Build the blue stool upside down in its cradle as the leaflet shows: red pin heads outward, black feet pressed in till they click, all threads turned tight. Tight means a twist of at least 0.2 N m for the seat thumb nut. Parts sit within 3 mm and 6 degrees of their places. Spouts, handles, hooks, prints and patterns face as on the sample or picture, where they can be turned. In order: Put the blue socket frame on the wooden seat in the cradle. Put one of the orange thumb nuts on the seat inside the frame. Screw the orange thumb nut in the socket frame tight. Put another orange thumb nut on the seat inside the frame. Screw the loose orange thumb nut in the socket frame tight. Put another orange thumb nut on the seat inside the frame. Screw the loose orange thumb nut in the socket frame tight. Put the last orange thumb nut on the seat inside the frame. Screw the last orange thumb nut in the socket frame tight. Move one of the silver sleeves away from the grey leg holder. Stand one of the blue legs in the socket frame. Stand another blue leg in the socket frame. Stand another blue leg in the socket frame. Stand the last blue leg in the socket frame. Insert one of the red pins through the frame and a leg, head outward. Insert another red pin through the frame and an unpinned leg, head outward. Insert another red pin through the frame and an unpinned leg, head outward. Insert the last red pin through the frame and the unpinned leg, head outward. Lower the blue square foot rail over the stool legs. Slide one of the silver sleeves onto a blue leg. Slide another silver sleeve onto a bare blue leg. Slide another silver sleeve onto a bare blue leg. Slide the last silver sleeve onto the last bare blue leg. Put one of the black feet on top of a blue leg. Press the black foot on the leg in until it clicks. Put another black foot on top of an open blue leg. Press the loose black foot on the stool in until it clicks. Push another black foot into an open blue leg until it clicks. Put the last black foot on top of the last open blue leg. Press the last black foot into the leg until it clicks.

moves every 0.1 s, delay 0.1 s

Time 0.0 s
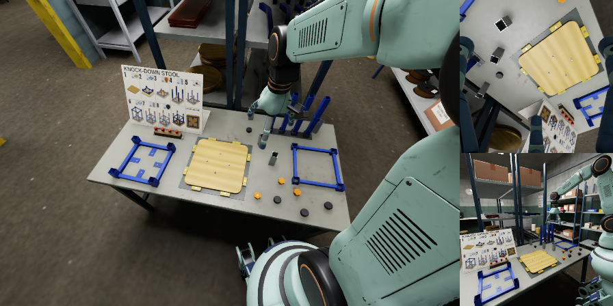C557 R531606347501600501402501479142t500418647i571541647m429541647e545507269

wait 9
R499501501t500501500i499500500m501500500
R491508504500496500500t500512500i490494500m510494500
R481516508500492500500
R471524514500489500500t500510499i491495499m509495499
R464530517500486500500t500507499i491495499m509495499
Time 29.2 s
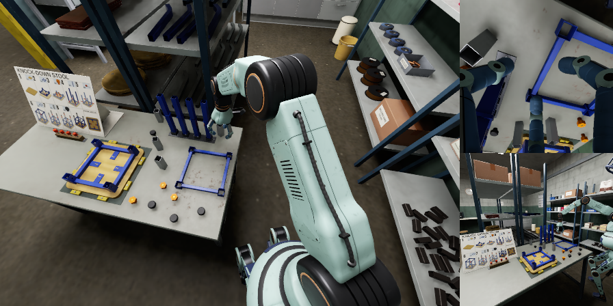C557 R490658386496600498467497406059t500463646i532518646m467519647e520550319

B544474500
B535479500
B525486500
B513493500
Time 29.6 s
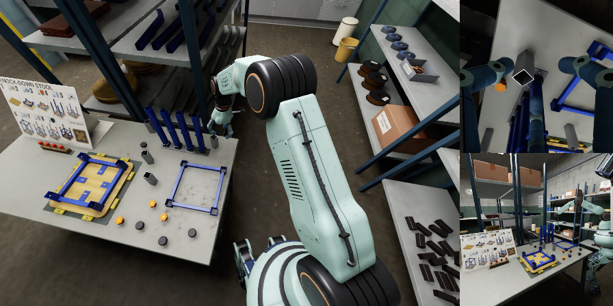C557 R490658386496600498467497406059t500463646i532518646m467519647e520550318

hold
hold
hold
hold
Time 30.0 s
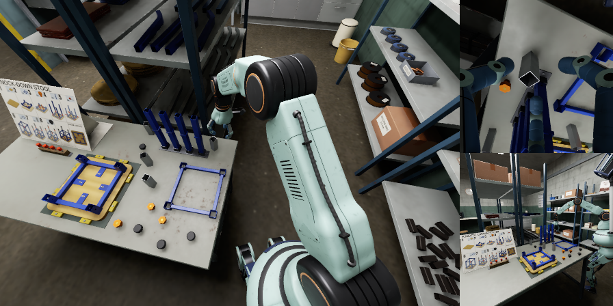C557 R490657387496600499467497406059t500463646i532518646m467519647e521550320

hold
hold
hold
R502490493501501501500
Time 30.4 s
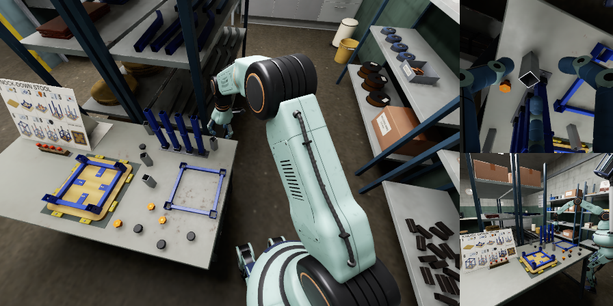C557 R490658387496600499467497406059t500463646i532518646m467519647e521550319

R504478485501503501500
R505467476501505502500
R505461472501505502500
R504456471500506501500
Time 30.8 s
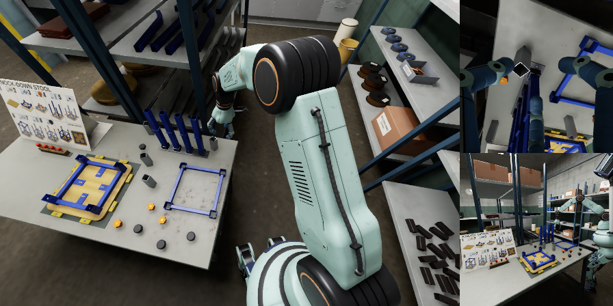C557 R492645378493600501461498408059t500463646i532518646m467519647e524536310

R503454470500506501500
R501454470500506502500
R500453471500506502500
R500453473499506501500
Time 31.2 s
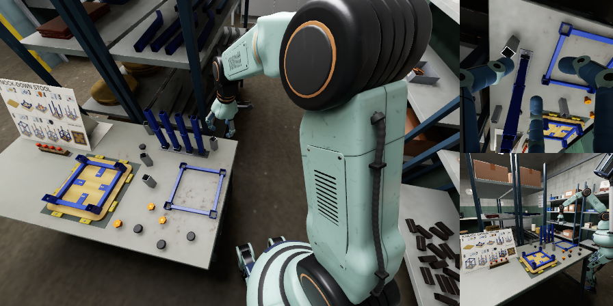C557 R492625365491600503453498412059t500463646i532518646m467519647e530521294

R499452474499506501500
R496451477500506502500
R494456484500506502500
R493482506499506502500
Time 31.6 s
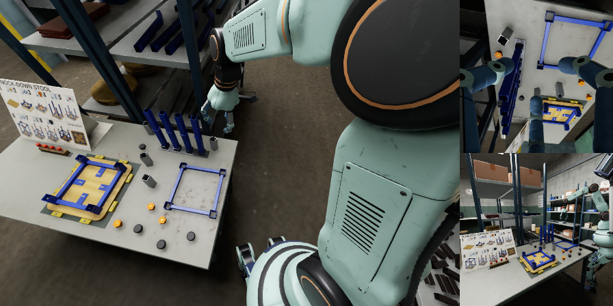C557 R491604355488599505445498417059t500463646i532518646m467519647e535512280

R491511530499506502500
R491531540500506502500
R492539538501506502500
R493542534501506502500
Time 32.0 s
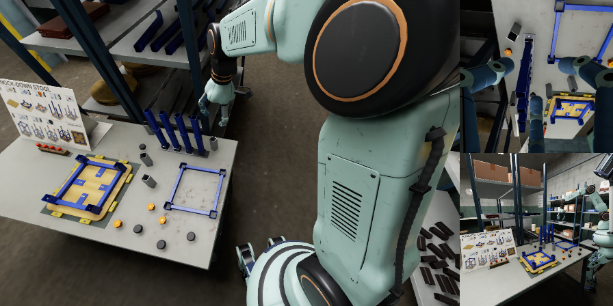C557 R488614369486599505437495422059t500463646i532518646m467519647e530520292

R492543533501506503500
R490544532501506503500
R489545530501506502500
R487545528501506502500
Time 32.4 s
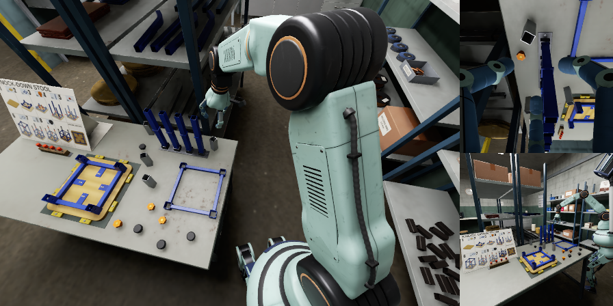C557 R483633383483598507431493428059t500463646i532518646m467519647e525533307

R486546527501506502500
R484547526501506503500
R483546523501506503500
R481544521501506502500
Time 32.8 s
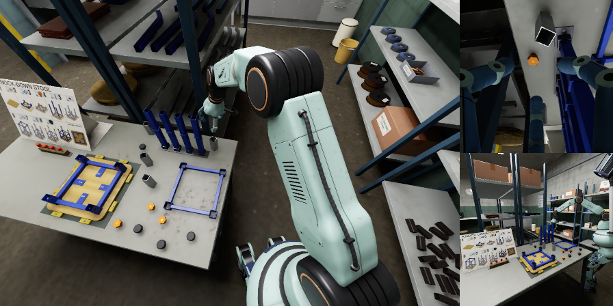C557 R476652394481598508425491434059t500463646i532518646m467519647e519550318

R481543518501506502500
R482538515501505502500
R483533512501505502500
R483530509501504502500
